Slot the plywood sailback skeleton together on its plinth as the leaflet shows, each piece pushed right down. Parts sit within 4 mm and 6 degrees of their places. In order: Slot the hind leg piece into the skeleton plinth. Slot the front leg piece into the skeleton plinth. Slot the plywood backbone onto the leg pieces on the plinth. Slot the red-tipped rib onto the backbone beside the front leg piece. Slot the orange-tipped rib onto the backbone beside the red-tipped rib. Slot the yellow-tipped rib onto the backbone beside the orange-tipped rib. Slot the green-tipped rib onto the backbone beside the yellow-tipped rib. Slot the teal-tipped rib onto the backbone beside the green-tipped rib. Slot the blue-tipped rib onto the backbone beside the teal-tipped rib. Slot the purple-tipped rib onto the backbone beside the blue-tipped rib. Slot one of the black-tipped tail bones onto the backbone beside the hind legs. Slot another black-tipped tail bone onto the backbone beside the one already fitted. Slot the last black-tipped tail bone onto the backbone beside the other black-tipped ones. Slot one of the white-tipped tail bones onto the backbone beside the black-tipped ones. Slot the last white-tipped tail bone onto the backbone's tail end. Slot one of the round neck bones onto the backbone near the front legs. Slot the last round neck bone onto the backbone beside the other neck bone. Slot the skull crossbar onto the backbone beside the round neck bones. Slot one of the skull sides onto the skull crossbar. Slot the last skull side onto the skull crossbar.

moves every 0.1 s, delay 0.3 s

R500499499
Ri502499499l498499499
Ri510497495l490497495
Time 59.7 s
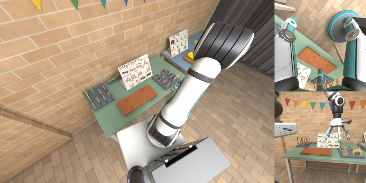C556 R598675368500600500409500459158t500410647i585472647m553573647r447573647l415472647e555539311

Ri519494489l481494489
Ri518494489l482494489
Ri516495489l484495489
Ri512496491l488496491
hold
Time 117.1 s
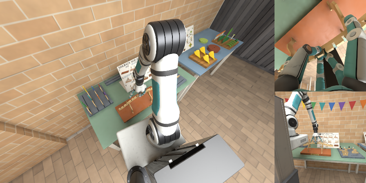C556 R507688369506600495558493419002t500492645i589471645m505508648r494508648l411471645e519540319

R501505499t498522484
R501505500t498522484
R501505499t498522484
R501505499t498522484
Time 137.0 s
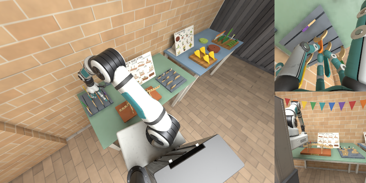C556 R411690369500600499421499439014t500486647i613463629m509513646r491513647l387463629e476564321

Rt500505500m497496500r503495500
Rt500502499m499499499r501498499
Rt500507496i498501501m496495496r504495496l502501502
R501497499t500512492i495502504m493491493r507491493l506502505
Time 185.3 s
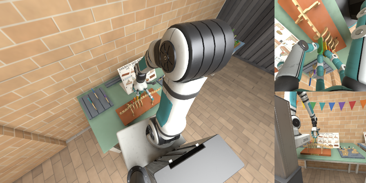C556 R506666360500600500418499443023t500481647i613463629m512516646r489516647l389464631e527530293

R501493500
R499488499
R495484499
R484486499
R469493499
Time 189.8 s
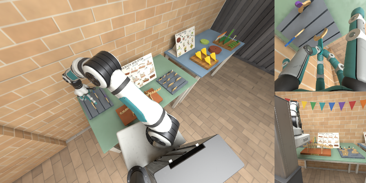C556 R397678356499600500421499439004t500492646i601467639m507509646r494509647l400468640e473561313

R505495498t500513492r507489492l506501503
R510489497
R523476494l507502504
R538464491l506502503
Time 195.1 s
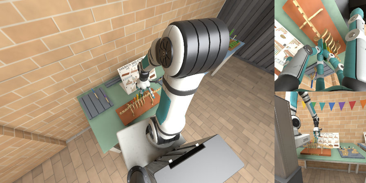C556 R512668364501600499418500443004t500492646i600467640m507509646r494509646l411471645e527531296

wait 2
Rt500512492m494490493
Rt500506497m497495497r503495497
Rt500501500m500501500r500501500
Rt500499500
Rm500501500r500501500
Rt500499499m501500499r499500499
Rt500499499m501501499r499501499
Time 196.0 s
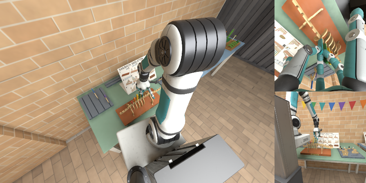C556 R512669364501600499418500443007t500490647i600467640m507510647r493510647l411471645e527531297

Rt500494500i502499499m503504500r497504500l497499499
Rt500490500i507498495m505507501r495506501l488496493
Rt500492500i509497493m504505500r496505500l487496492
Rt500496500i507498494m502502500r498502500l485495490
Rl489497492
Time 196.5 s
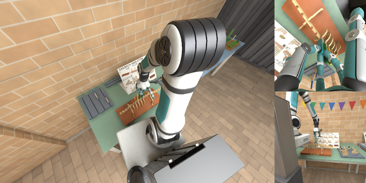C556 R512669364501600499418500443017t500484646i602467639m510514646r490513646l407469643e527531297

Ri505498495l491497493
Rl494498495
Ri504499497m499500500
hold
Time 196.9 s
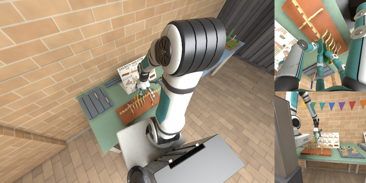C556 R512669364501600499418500443024t500480647i609465633m512516646r488516646l391465633e527531297

hold
hold
R500498499
R500497499
R501495500
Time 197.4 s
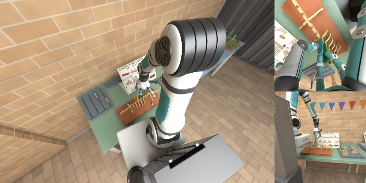C556 R512669364501600499418500443023t500480647i613464629m511516646r488516646l387463629e527531297

R501491500
R501484500
R500481500
R499482500
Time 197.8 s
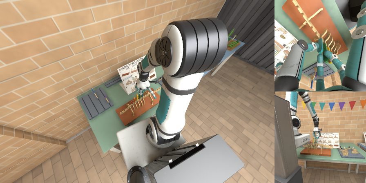C556 R512667364501600499418500443023t500480647i613464629m511516646r488516646l388463629e527531295

R490487502
R477494504
R462498507
R448499510
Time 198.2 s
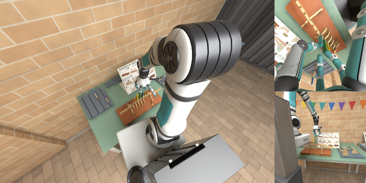C556 R510659365500600500418500443023t500480647i613464629m511516646r488516646l388463629e528530291

R440500511500499501500
R436500511
R435499511
R436499512500499501500
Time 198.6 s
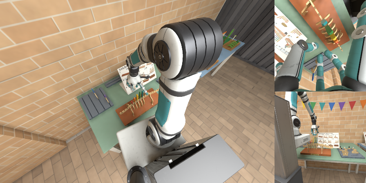C556 R489659368501600499418501442023t500480647i613464629m511516646r488516646l388463629e522532298

R436501512
R436504512
R436510512
R436517511500499501500
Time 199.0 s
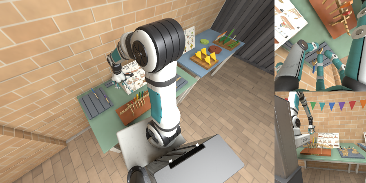C556 R461659374501600499419501441023t500480647i613464629m511516646r488516646l388463629e509537308

R436524511
R436529512
R436532512501499502500
R437532512
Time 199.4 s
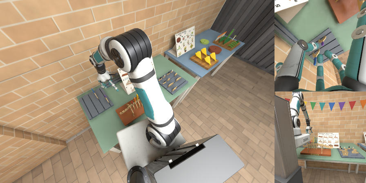C556 R432666379502600499420501441023t500480647i613464629m511516646r488516646l388463629e492549318

R443527511
R453521509
R467513506
R483506504
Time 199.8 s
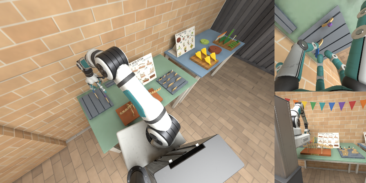C556 R405680384501600499420501440023t500480647i613464629m511516646r488516646l388463629e475570326

R494501502
hold
hold
hold
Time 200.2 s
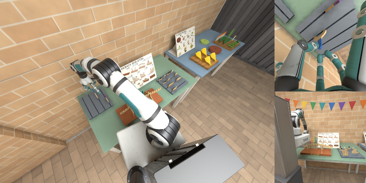C556 R395684385500600500420500440023t500480647i613464629m511516646r488516646l388463630e469580328

hold
hold
R502498500
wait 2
R501500499500499500500m501500500
R501506499t500504500m499498500r502497500
R502513500t500505500m498497500r503496500
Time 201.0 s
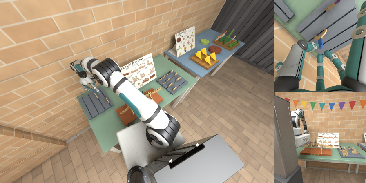C556 R395684386500600500420500440023t500480647i613464629m511516646r488516646l388463630e469579328

R502513500t500505500r503496500
R501508500t500505500m498497500r503496500
R501503499t500505500m498497500r503496500
Rt500505500m497497500r503496500
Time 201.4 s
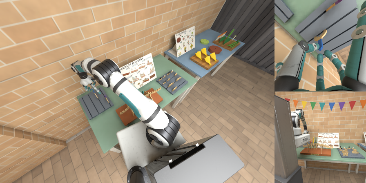C556 R395688386500600500421500439017t500484647i613464629m510514646r490513647l388463630e468582329

Rt500505500m497496500r504496500
Rt500500499m497496500r501499499
Rt500500499m497496500
Rm496495499
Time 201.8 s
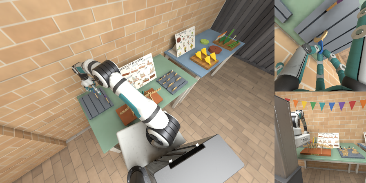C556 R395689386500600500421500439008t500490647i613464629m508511647r493509647l388463630e468582329

R501496500t500504498m498498498r503497498
R501493500t500509495i498500502m496494495r506493496l502501502
R502490499t500514492i495502505m493491492r509489493l505502505
R502488499t500514492i494502506m492490492r509489492l507503506
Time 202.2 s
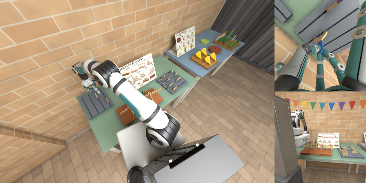C556 R395689386500600500421500439006t500489647i613464629m506508648r493509647l388463630e468582329

R501488500i493502506l507502506
R501490500i492502506l506502505
Rl506502505
R502497499i496501503
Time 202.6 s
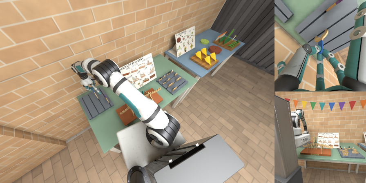C556 R395685386500600500421500439003t500491646i608465634m506508646r494508646l393466635e469580328

Ri496502503
hold
Ri499500501m492491493
R501495499
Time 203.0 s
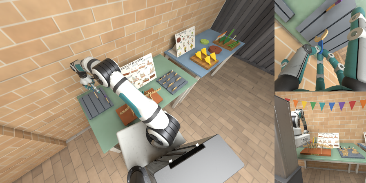C556 R395684386500600500421500439003t500491646i601467639m506508646r494508646l399467639e469580328

R502489499
R505475499
R510463499
R524454497
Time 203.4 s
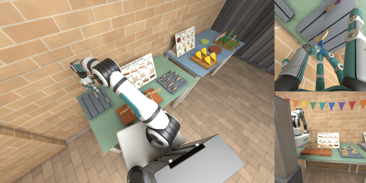C556 R395683386500600500421500439003t500491646i599468641m506508646r494508646l400468640e469578328

R539450494
R552448492
R561449491500501500500m492492493r509489491
R565450490
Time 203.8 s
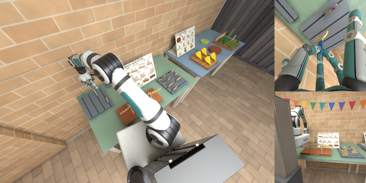C556 R402667385500600500420500439003t500491646i598468641m506508646r494508646l400468640e478563323

R567449490
R568449490500500499500
R569449490500501499500
R569455490500501500500
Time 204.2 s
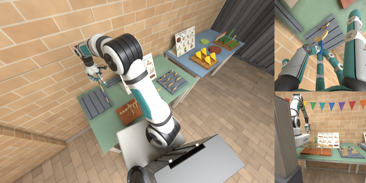C556 R428645381499600501420499440003t500491646i598468641m506508646r494508646l400468640e499543312

R568463490
R568476490500501499500
R569489490
R569496490
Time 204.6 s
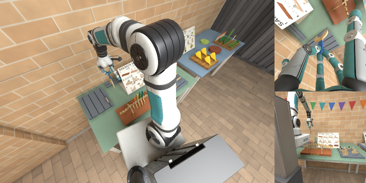C556 R456625377498600501419499441003t500491646i598468641m506508646r494508646l400468640e519532296

R568499490500500499500
R568504490501501499500
R567511490
R559523492
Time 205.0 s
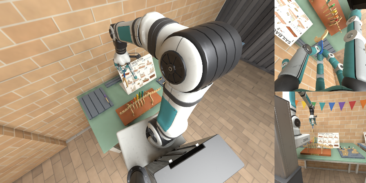C556 R485620373498600502419499442003t500491646i598468641m506508646r494508646l400468640e530529282

R548535494
R531544496
R517549498
R507551500t501513492m492493494r510488491
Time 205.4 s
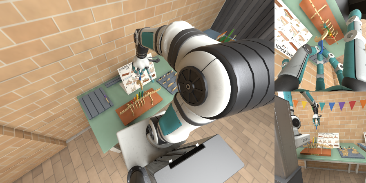C556 R511628369498600503418500442003t500491646i598468641m506508646r494508646l400468640e532529275

R503550500
R501545499501501500500
R501538499
R501525499
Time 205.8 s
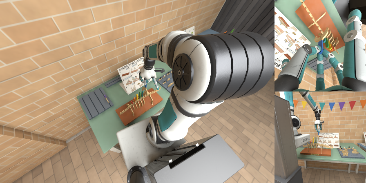C556 R517649368498600502418500442003t500491646i598468641m506508646r494508646l400468640e530529285

R501513499
R501504500
hold
R500499500
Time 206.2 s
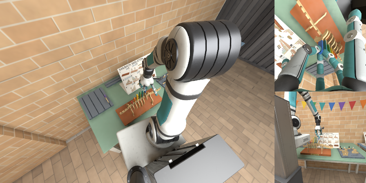C556 R518663368498600502418500443003t500491646i598468641m506508646r494508646l400468640e529530293

hold
hold
hold
hold
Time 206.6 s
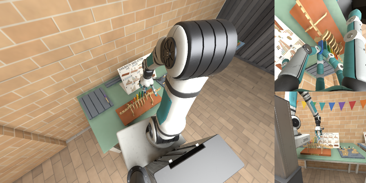C556 R517664368498600503418500443003t500491646i598468641m506508646r494508646l400468640e529531294

R501500499t501513493m492493495r510487490
Rt501513493
Rt501512492
Rt501512492m492493494
Rt501512492
R500500500499499499500t501512492r511487489
